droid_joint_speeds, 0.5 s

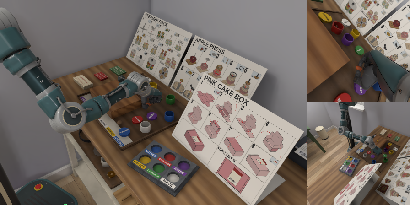R joints -1 39 8 86 44 -54 -10, 496 -433 30, 0 -1 -100, 100 -2 0, 5, tips 17 32 106, 19 60 108, 6 44 68, -10 40 61, -21 40 54. Torso joints 801. Base. Camera -353 -976 812, 68 42 -60, 53 -85 1

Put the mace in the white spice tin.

[-0.68, 0.05, 0.61, 0.47, 0.13, -0.09, 0.13, 0.98, 0.000, 0.000, 0.000, 0.000, 0.000, 0.000, 0.000, 0.001, -0.002, -0.002, 0.003, -0.004, 0.000, 0.000, 0.000, 0.000, 0.000, 0.000, 0.000]
